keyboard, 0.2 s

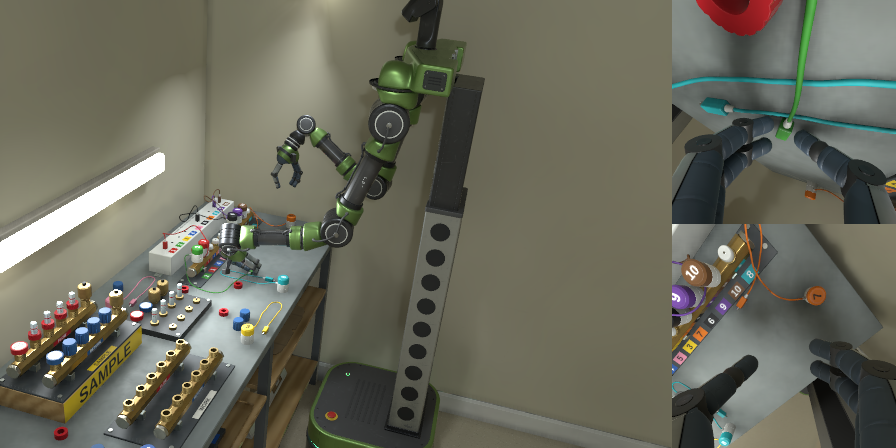R -100 900 2300, 0 100 0, 81 0 59, 49, tips 0 -34 145, 12 32 147, -12 33 147. L -183 1099 1963, 51 74 44, -81 25 53, 20, tips 0 18 145, 12 -18 147, -12 -18 147. Base. Camera 1119, 4 41 91, 99 -10 0

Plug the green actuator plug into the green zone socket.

L> x9 thumb 0 -3 0 index 0 3 0 middle 0 3 0
